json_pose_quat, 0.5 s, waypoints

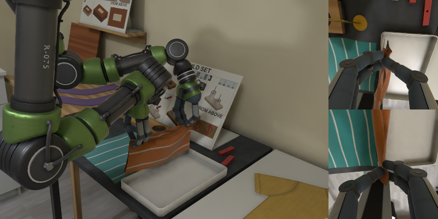R 337 -85 946, 4 4 -100, 7 -100 -3, 0, tips 0 -6 142, 12 7 145, -12 8 145. L 549 -73 946, 4 6 -100, 7 -100 -6, 0, tips 0 6 143, 12 -7 145, -12 -8 145. Base. Camera -129 -767 1394, 59 71 -39, 78 -63 5
{"right": {"position": [0.337, -0.085, 0.946], "rotation": [0.018, -0.999, -0.034, -0.022], "gripper": 0.000, "thumb": [0.000, -0.006, 0.142], "index": [0.012, 0.007, 0.145], "middle": [-0.012, 0.008, 0.145]}, "left": {"position": [0.549, -0.073, 0.946], "rotation": [0.031, -0.999, -0.032, -0.020], "gripper": 0.000, "thumb": [0.000, 0.006, 0.143], "index": [0.012, -0.007, 0.145], "middle": [-0.012, -0.008, 0.145]}, "base": [0.000, 0.000, 0.000]}

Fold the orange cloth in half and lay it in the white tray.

{"right": {"position": [0.336, -0.141, 0.895], "rotation": [0.034, -0.997, -0.051, -0.039], "thumb": [0.000, 0.003, 0.138], "index": [0.012, 0.000, 0.142], "middle": [-0.012, 0.000, 0.142]}, "left": {"position": [0.550, -0.122, 0.895], "rotation": [0.052, -0.996, -0.051, -0.043], "thumb": [0.000, -0.003, 0.139], "index": [0.012, 0.000, 0.142], "middle": [-0.012, 0.000, 0.141]}}
